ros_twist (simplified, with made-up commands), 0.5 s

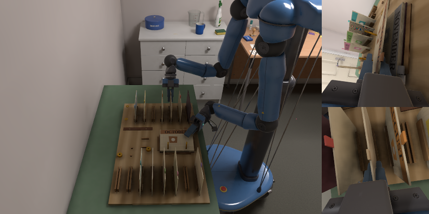R 448 -55 82, 1 53 -85, 100 0 1, 6. L 373 214 53, 64 73 -23, 0 -30 -95, 17. Base. Camera 525 1143 973, -1 -79 -62, -100 2 0

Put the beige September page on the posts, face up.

right_twist: {linear: {x: 0.000, y: 0.008, z: 0.039}, angular: {x: 0.00, y: 0.00, z: 0.00}}
right_gripper: {position: 0.000}
left_twist: {linear: {x: -0.027, y: -0.001, z: 0.001}, angular: {x: 0.00, y: 0.00, z: 0.04}}
left_gripper: {position: 0.015}
cmd_vel: {linear: {x: 0.000, y: 0.000}, angular: {z: 0.000}}
